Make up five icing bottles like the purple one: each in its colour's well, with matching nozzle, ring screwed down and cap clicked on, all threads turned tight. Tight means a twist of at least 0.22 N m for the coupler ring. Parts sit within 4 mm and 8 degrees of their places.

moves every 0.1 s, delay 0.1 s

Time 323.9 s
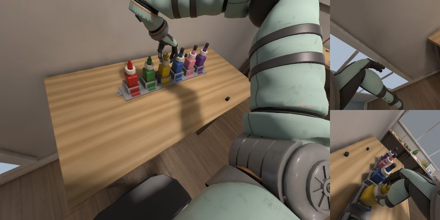C555 R512572363500600500597500526029t512519604i518561605m503560605e555507323 L377530240500600500577500436080t513510603i518411604m503410605e391519158

R501499499500551500500
R501499499500551500500
R501499499500551501500
R501499500500550501500
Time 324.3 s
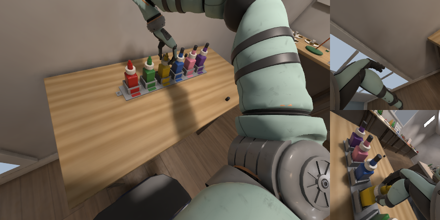C555 R512571363500600500581500441029t512519604i518561605m503560605e544513326 L377530240500600500577500436080t513510603i518411604m503410605e391519158

R502499499500550500500
R502499499500551500500
R502499499500551500500
R502499499500551500500
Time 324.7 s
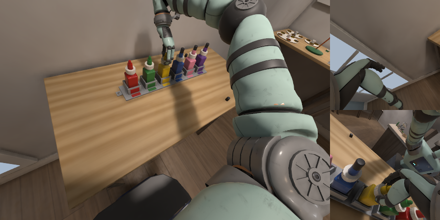C555 R512572363500600500516500401029t512519604i518561605m503560605e550522329 L377530240500600500577500436080t513510603i518411604m503410605e391519157

R502500498500551500500e539519502
R502499498500551501500
R501499498501552501500
R501499499500552500500
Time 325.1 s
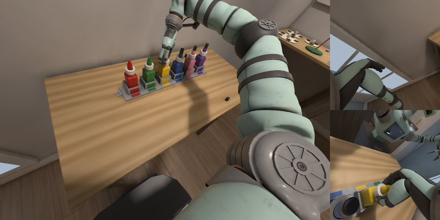C555 R512572363500600500450500413029t512519604i518561605m503560605e564528330 L377530240500600500577500436080t513510603i518411604m503410605e391519157

R500499499500552501500
R500499499501552501500
R500498498501552501500
R500499498501551501500
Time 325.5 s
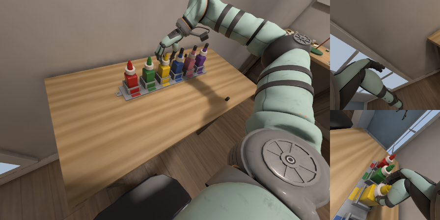C555 R512572363501600500403501475029t512519604i518561605m503560605e585529323 L377530240500600500577500436080t513510603i518411604m503410605e390519158

R500499498501551501500
R500498498500539501500
R500498499500518501500
R500498499
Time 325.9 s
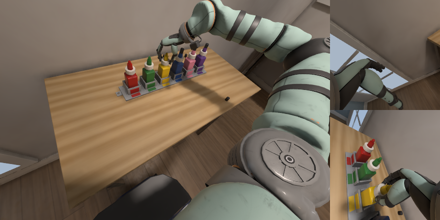C555 R512572363500600500408500539029t512519604i518561605m503560605e595526315 L377530240500600500577500436080t513510603i518411604m503410605e390519158

hold
R500498499501500500500
hold
hold
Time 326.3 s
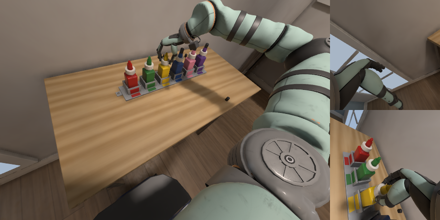C555 R512572363500600500408500539029t512518604i518561605m503560605e595526315 L377530240500600500577500436080t513510603i518411604m503410605e390519158

Rt501509498i500494499m500497499
Rt499500500i500499500m500499500
Rt500499500i500501500m500501500
Rt500499500i500502500m500502500
Rt500499500i500503500m500503500
Rt500498500i500503500m500503500
Rt500498500i500502500
hold
R501499499500489500500t501495500i500504500m500504500
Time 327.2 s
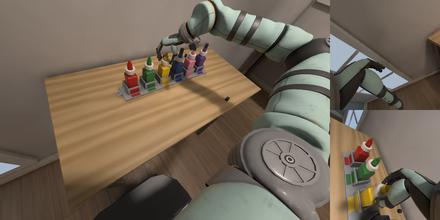C555 R512572363500600500408500539037t512515604i518565605m503564605e595526315 L377530240500600500577500436080t513510603i518411604m503410605e390519158

R501499499499468499500t501495500m500505500
R501499499499453499500
R500499500500448501500
R500499500500448501500
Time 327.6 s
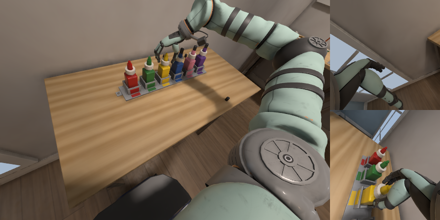C555 R512572363501600500401501488045t513511604i518568605m503569605e591528319 L377530241500600500577500436080t513510603i518411604m503410605e390519158

R500499499501448500500t500499500
R500498499501448500500
R500498499500448499500
R500498498501448499500
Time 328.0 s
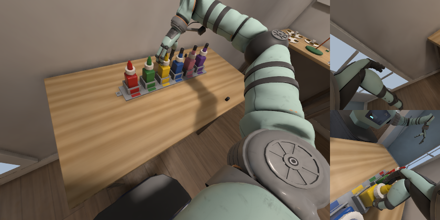C555 R512572363499600499447499415047t513510604i518569605m503569605e569530329 L377530240500600500577500436080t513510603i518411604m503410605e391519158

R500498498501448499500
R500498499501449499500
R500498499501449499500
R501498499501448499500
